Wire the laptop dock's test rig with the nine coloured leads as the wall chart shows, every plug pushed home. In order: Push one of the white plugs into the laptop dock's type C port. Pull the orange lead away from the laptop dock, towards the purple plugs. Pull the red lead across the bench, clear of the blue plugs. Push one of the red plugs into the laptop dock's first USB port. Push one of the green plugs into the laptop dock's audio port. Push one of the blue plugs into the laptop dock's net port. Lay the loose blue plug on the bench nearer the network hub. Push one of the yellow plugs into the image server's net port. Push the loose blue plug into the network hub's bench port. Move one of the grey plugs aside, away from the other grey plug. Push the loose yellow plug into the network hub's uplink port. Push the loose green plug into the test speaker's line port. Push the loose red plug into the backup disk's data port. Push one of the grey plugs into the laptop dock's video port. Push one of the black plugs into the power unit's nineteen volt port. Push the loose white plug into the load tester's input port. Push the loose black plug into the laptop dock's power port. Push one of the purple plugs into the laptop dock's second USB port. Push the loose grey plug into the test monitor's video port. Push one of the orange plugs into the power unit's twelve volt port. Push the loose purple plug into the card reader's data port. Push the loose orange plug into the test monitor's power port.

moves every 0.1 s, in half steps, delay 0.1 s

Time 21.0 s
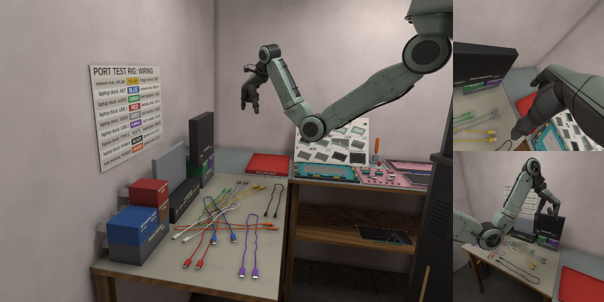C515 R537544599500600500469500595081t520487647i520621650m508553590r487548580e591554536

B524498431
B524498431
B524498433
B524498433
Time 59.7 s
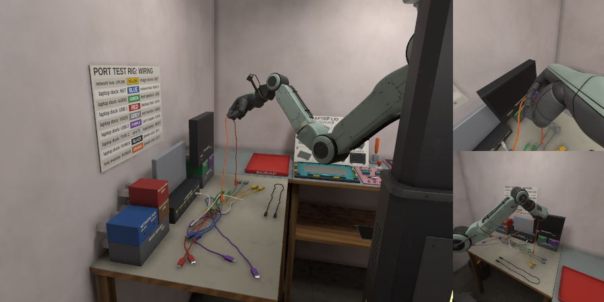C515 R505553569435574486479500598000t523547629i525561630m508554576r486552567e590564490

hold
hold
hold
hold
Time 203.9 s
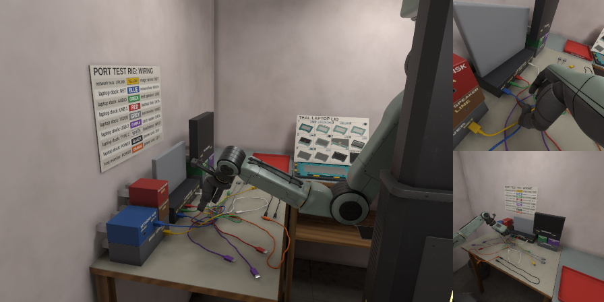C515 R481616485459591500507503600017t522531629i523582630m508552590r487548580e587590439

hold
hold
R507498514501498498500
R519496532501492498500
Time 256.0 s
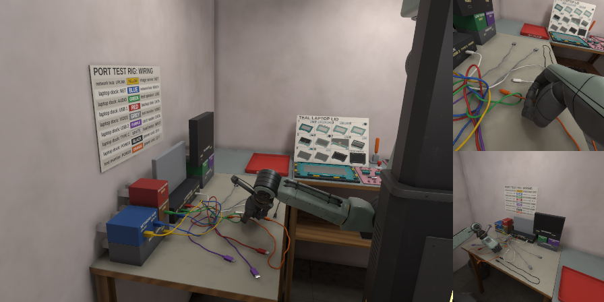C515 R521632491461591516545503589000t523546629i526563631m508553586r487549577e615597434

R502500501i500493496m500500496r500500497
Rm500500496r500500497
R498498495500504500500m500500496r500501497
R494496489499510502500m500500496r500501497
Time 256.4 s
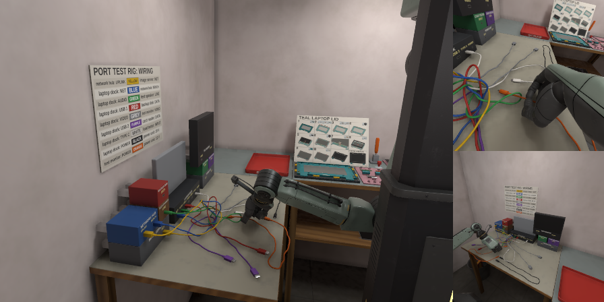C515 R521632491462591517546503589000t523546629i525563631m508553581r487549572e615597434

R490492478499518502500m500500497r500501497
R488490468500524500500m500501497r500501497
R491486461500524500500
R499484458500522500500m500501498r499501498
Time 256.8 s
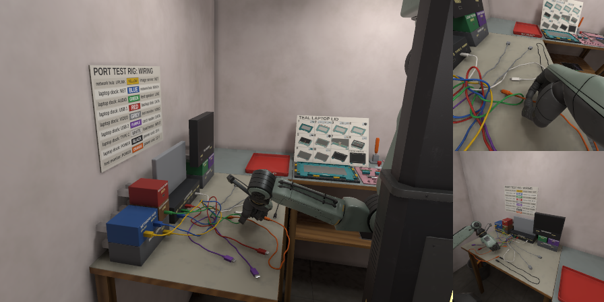C515 R519630485464590523560504580000t523546629i525563631m508554577r487550568e608596434

R510482458500514500500r499501499
R517482462498506499500
R522482464498500499500
R524482465500494500500
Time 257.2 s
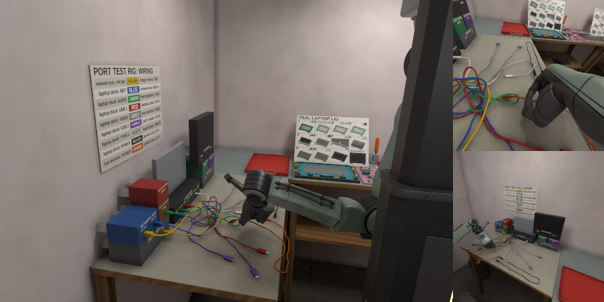C515 R521626477465590525565504576000t523546629i525563631m508554576r486551567e608596432

R523484468500490500500
R518484473498488499500
R514488484499490497500
R507494490500492500500
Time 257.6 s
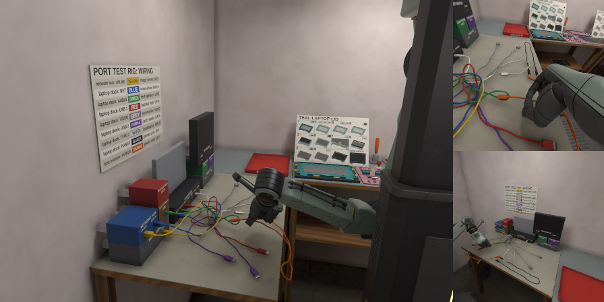C515 R526623470464590522559504580000t523546629i525563631m508554576r486551567e614597431

R502498495
hold
hold
hold
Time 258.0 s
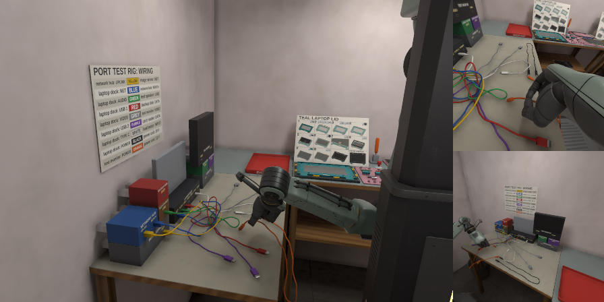C515 R527622469463590522557504582000t523546629i525563631m508554576r486551567e615597431

hold
hold
hold
hold
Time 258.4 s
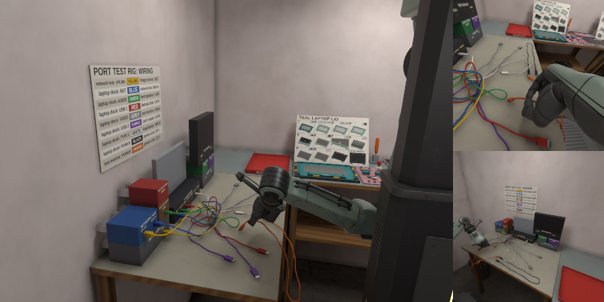C515 R527622469463590522557504582000t523546629i525563631m508554576r486551567e615597431

hold
hold
hold
hold
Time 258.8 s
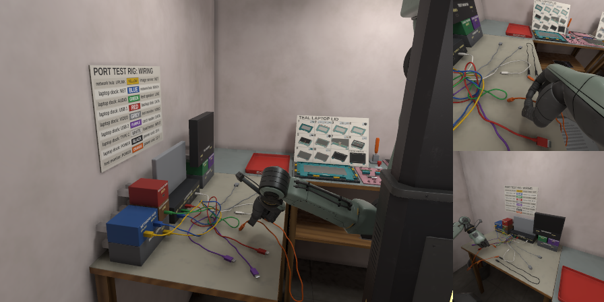C515 R527622469463590522557504582000t523546629i525563631m508554576r486551567e615597431

hold
hold
hold
hold
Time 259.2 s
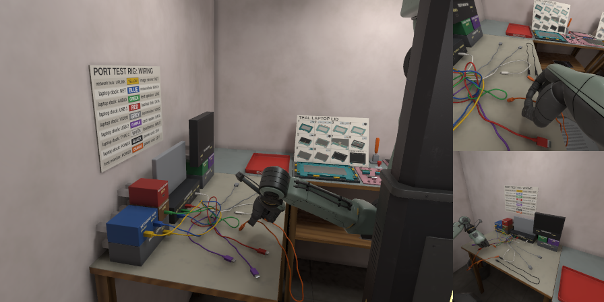C515 R527622469463590522557504582000t523546629i525563631m508554576r486551567e615597431

hold
hold
hold
hold
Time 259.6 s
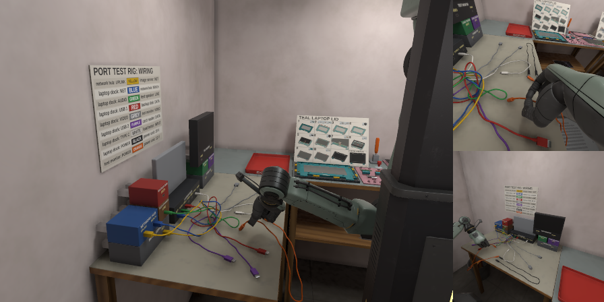C515 R527622469463590522557504582000t523546629i525563631m508554576r486551567e615597431

R501498507
R504494517
R506490531501500498500
R505486544
